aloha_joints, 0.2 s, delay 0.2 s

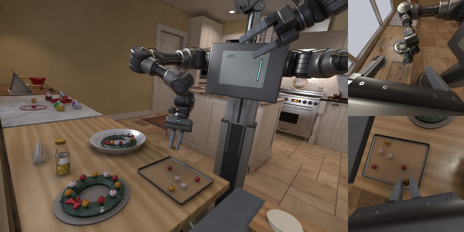R joints 86 27 -114 125 -66 -46 -8, 476 -161 83, 46 10 -88, 21 -98 0, 17. L joints 95 39 -58 111 -63 30 -107, 465 64 477, -7 -83 -56, -95 23 -22, 110. Torso joints 777. Camera 1078 147 389, -85 -46 -25, -49 87 9
[1.652, 0.683, -1.008, 1.942, -1.091, 0.528, -1.861, 1.00, 1.493, 0.464, -1.983, 2.176, -1.157, -0.797, -0.147, 0.16, 0.777]

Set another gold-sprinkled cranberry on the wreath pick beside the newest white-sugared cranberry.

[1.651, 0.685, -1.008, 1.942, -1.091, 0.529, -1.863, 1.00, 1.516, 0.663, -2.054, 2.281, -1.224, -0.851, 0.066, 0.14, 0.777]
